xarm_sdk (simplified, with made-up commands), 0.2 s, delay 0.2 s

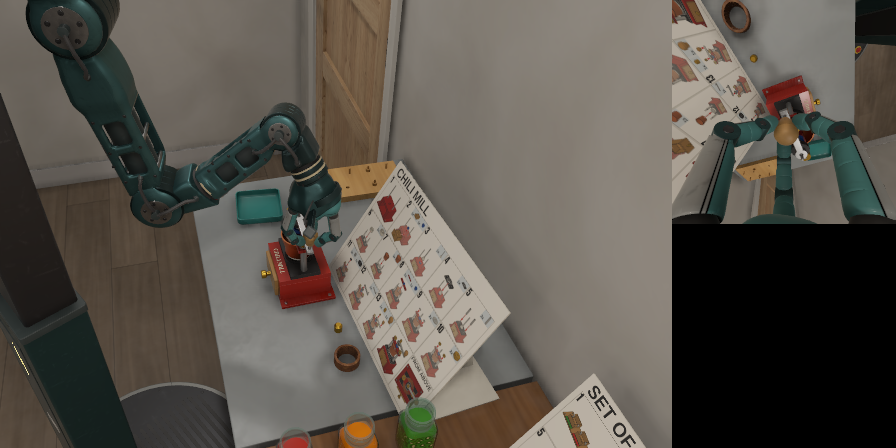R 329 -220 212, 5 14 -99, -23 97 12, 21, tips 0 -16 152, 17 10 152, -17 10 151. Base. Camera -244 -868 1025, 52 53 -67, 73 -68 3
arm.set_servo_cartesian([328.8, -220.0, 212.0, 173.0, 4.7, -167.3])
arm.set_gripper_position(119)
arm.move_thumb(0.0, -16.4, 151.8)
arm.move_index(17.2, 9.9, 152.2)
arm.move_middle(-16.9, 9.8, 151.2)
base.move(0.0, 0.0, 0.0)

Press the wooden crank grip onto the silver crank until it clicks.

arm.set_servo_cartesian([329.7, -219.6, 208.5, 172.7, 4.8, -167.3])
arm.set_gripper_position(34)
arm.move_thumb(1.0, 4.6, 140.7)
arm.move_index(-14.8, -8.1, 129.2)
arm.move_middle(11.0, -0.2, 135.2)
base.move(0.1, 0.0, 0.0)
